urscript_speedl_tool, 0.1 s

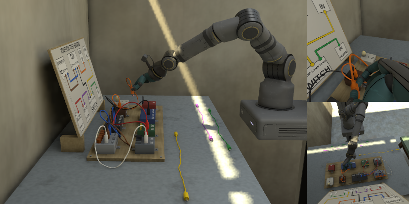R -87 323 1393, -70 68 -22, -14 17 98, 3, tips 15 27 90, 16 48 92, 6 37 53. Base. Camera 470, 0 26 97, 100 -1 0

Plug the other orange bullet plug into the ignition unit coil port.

speedl(in_tool([-0.067, 0.018, 0.101, 0.07, 0.27, -0.50]), a=5)
rq_move(254)
set_thumb([0.000, 0.000, 0.000])
set_index([0.000, 0.000, 0.000])
set_middle([0.000, 0.000, 0.000])
set_base([0.000, 0.000, 0.00])
